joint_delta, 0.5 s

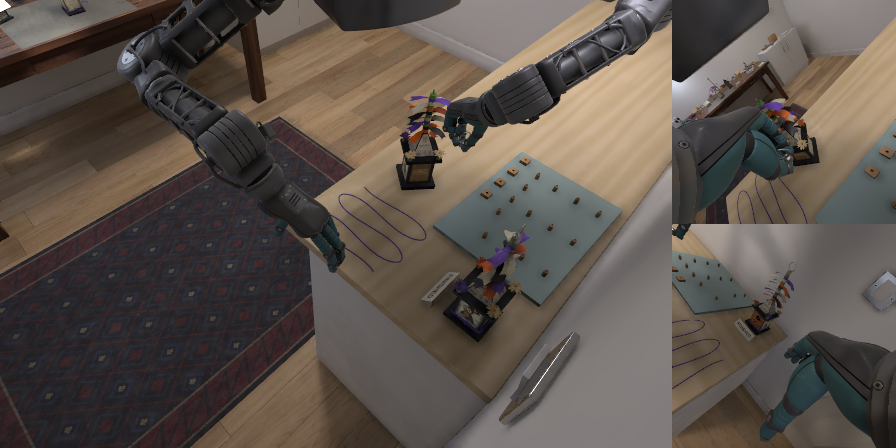R joints -24 56 23 122 76 -68 -26, 412 -385 1016, 1 0 -100, 78 63 0, 96, tips 15 -12 123, 21 106 124, 4 106 125, -13 107 122. L joints 82 20 -99 102 118 -88 -101, 313 13 1019, -3 3 -100, 100 -1 -3, 6, tips 14 -36 125, 24 -58 126, 7 -56 125, -10 -41 64. Torso joints 451. Base. Camera 815 -533 1612, -55 28 -79, 43 90 1

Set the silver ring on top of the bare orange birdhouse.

R502503505503503495504500t500500500r500500500 L570436559663568479589494t502497499i499503499m500501500r500500500 T495 B500500500
